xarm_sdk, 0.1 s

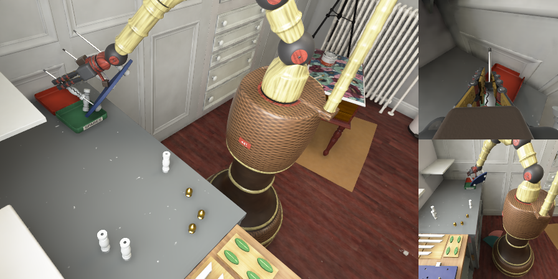R 611 -661 901, 56 -62 -55, -76 -65 -4, 15. Base. Camera 994 369 1628, -59 -41 -70, -67 73 14
arm.set_servo_cartesian([610.8, -660.6, 900.7, -175.5, -56.3, -53.2])
arm.set_gripper_position(97)
base.move(0.0, 0.0, 0.0)

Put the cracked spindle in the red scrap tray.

arm.set_servo_cartesian([604.9, -677.4, 883.4, -179.3, -57.3, -49.8])
arm.set_gripper_position(0)
